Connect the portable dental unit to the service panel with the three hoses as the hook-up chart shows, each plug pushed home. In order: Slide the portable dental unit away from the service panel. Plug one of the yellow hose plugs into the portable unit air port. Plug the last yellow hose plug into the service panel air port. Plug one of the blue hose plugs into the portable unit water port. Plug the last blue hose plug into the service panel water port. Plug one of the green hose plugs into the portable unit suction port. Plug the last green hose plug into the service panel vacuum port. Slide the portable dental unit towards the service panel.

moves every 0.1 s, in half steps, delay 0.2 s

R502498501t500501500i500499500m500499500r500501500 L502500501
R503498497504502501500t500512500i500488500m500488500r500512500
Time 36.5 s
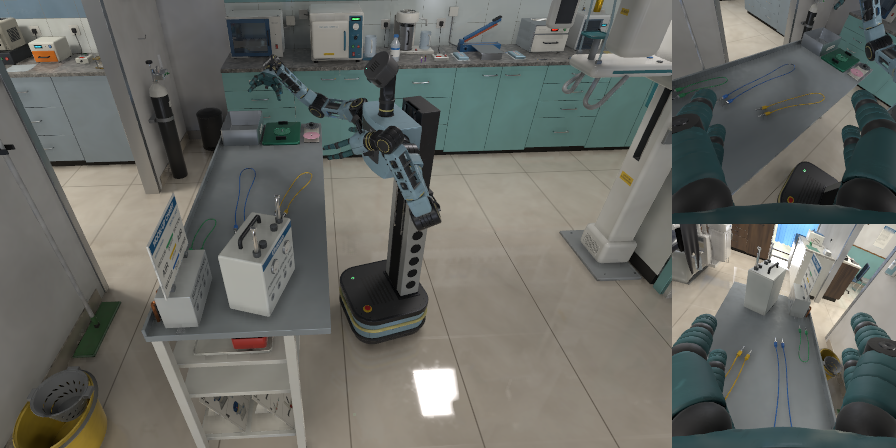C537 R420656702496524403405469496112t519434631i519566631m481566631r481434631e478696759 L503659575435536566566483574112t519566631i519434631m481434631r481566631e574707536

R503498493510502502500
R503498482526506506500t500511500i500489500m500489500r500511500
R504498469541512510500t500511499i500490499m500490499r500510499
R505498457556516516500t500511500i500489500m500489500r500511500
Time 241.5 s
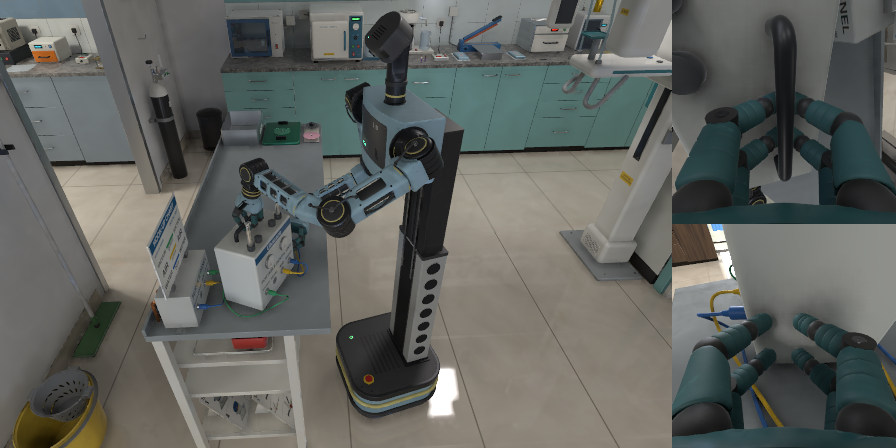C537 R451753552464526410407500537017t519482632i519515631m481515631r481485631e536699615 L424706523475596510411473536000t519505628i519497629m481497629r481505630e500662472

Rt500502499 L505502498t500504500i500497500m500497500r500504500
L505502498500500500500t500506501i500493500m500493500r500507500
Rt500502499 Lt500516501i500486500m500485500r500513500
Rt500501500 Lt500515502i500486501m500486501r500513501
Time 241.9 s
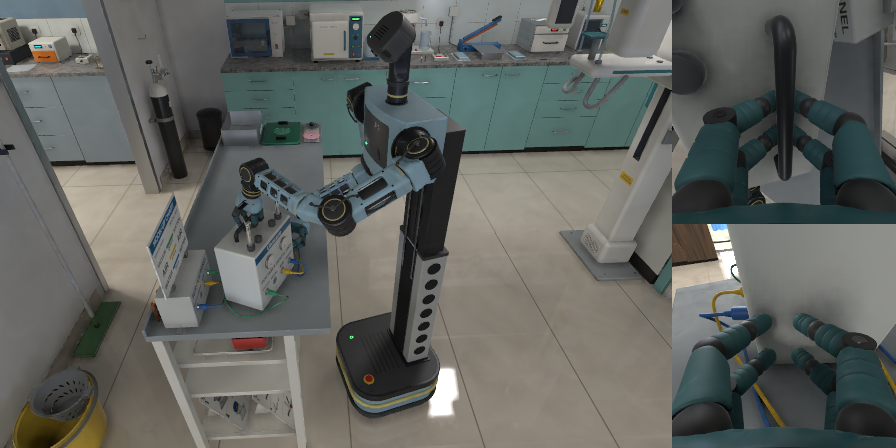C537 R452753551464526410407500537017t519483632i519515631m481515631r481485631e536699615 L424706523475596510411473536000t519508629i519494630m481494630r481508631e500662473

Lt500509501i500489501m500489501
Li500494501
Li500495501m500495501
R504498501 L504498500i500495501m500494501
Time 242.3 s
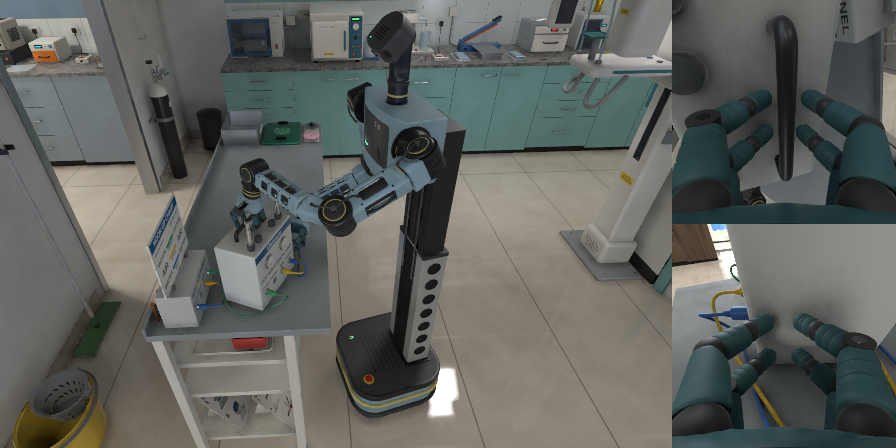C537 R452753551464526410407500537015t519484631i519515631m481515631r481485631e536699615 L424706523475596510411473536026t519523631i519481630m481481630r481521631e500662473

R505498504 L507488499i500494502r500501500
R507498509 L512476496m500494502
R510498517 L515460495m500497501
R511498522 L516450493i500500499m500501500
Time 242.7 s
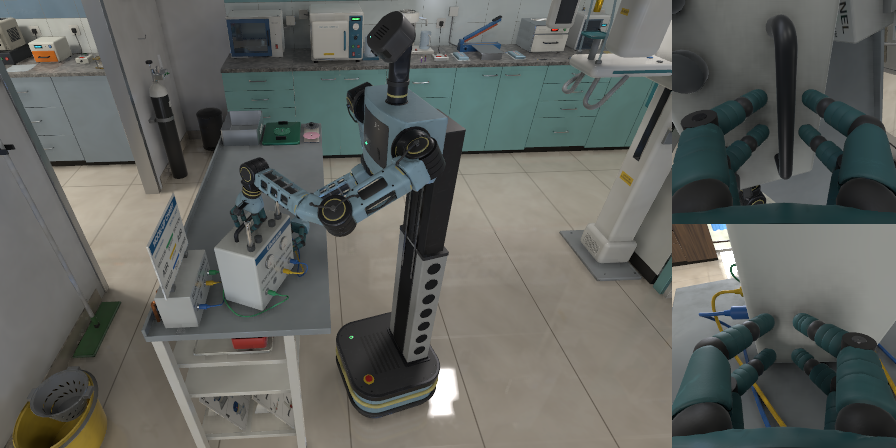C537 R452753552464526410407500537015t519484631i519515631m481515631r481485631e536699615 L424705523475596510411473536030t519523631i519477631m481477631r481522631e500662473

R511498522 L513450494
R509500516 L512458496i500502500
R506498511 L508474497i500501500
hold
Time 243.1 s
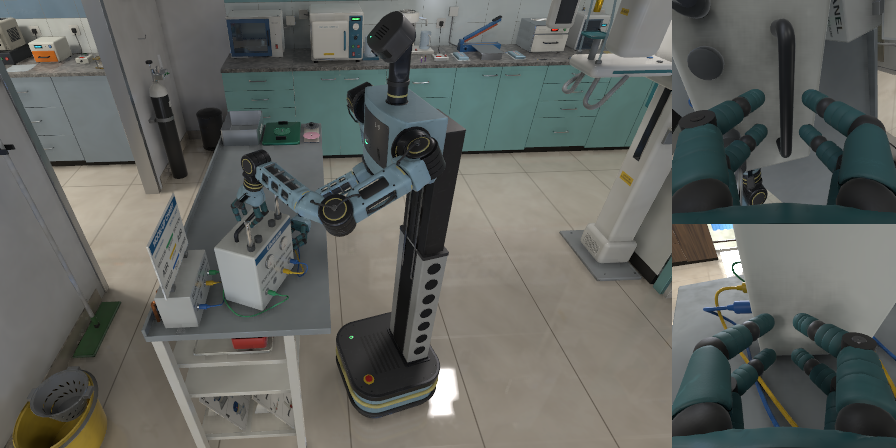C537 R453753555464526410407500538015t519484631i519515631m481515631r481485631e538699617 L426697522475596510411473536031t519523631i519476631m481476631r481523631e500659470

hold
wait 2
R503500499
Rt500498500i500503500m500503500r500497500 L504498500
R504498506t500495500i500505500m500506500r500495500 L504490500
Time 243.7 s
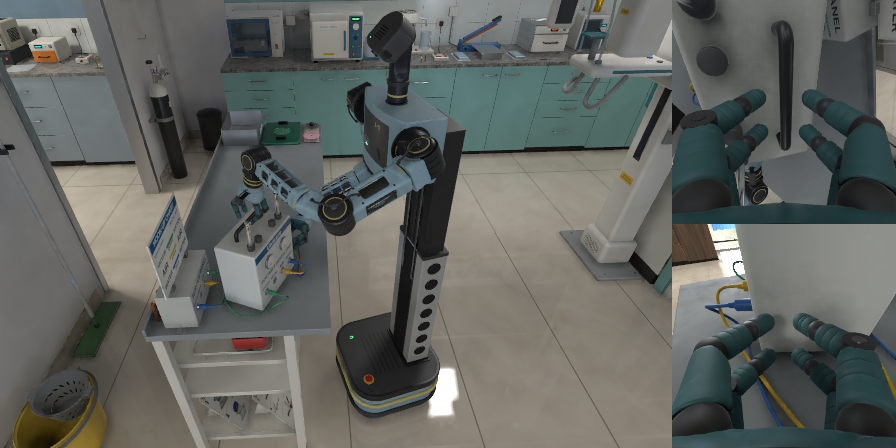C537 R454753556464526410407500537015t519484631i519515631m481515631r481485631e538699618 L427695522475596510411473536030t519523631i519477631m481477631r481523631e500659470

R509496514 L507478499
R513486522508502501500 L506452500499502504500
R514472525520504499500 L504426500500504506500
R517462528533506498500 L501396503500506511500
R521458534544508498500t500498500i500503500m500502500r500497500 L496372505501506513500
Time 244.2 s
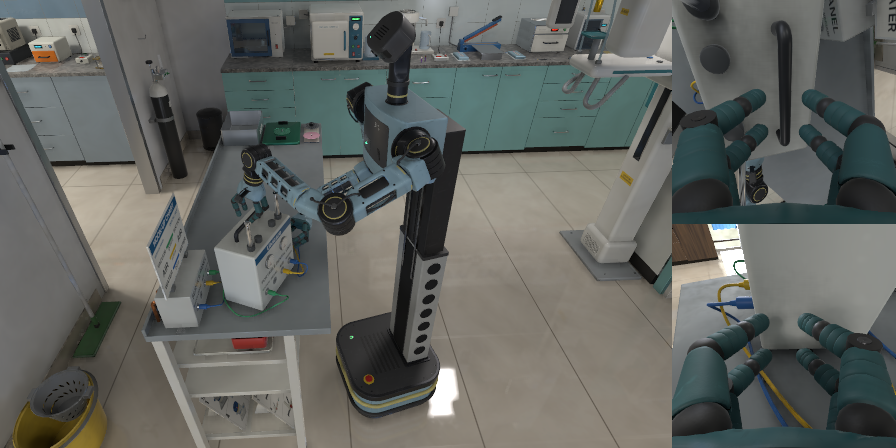C537 R454752558464527411407500538024t519480631i519520631m481520631r481480631e539698619 L427692521475596510411473536030t519523631i519477631m481477631r481523631e499658469

R531462551552508499500t500488500i500513500m500512500r500487500 L495358507500508517500
R542472573556506501500t500488500m500512500 L493352508499508519500t500503501i500497500m500497500r500503500e478438511
R546478585552504499500 L493364508499508519500t500510501i500490500m500490500r500510500
R545480587544502498500 L493380506499506519500
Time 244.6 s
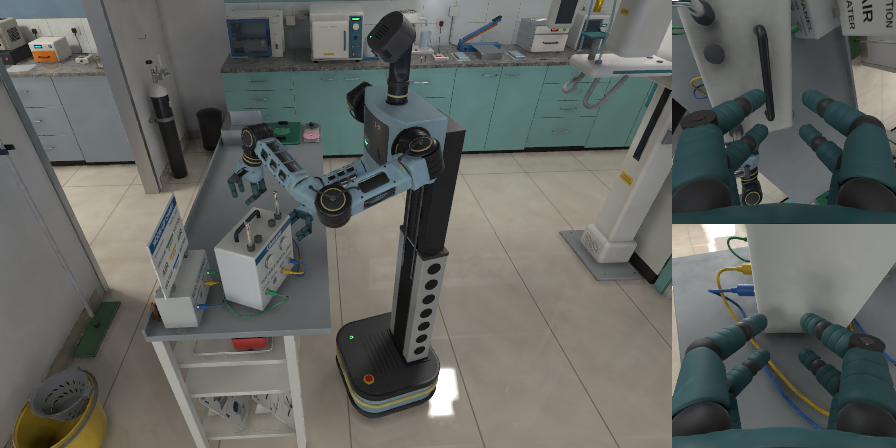C537 R458746566461550423409490540038t519473631i519527631m481526631r481473631e550691630 L426670522467594511415465540030t519523631i519477631m481477631r481523631e496647469

R538480571531502497500 L495414502500502522500
R527482552520500497500 L496450500500498522500
R518488531512500498500 L496472499501498520500
L497480497501498513500
